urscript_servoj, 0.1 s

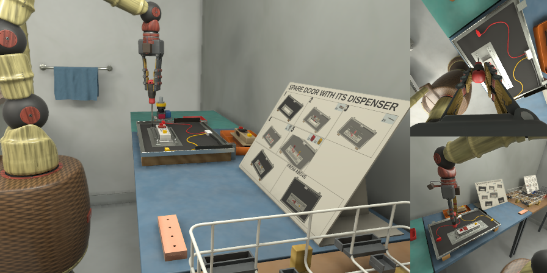R joints -31 -9 21 95 0 72 145, 429 238 186, 0 0 -100, 91 -41 0, 30. Torso joints 80. Camera 431 -1037 301, 17 95 -25, 99 -17 2
servoj([-0.5374, -0.1498, 0.3615, 1.6646, 0.0003, 1.2635, 2.5357])
rq_move(197)
set_torso([0.080])

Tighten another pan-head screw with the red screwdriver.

servoj([-0.5417, -0.1528, 0.3565, 1.6609, -0.0041, 1.2684, 2.3584])
rq_move(255)
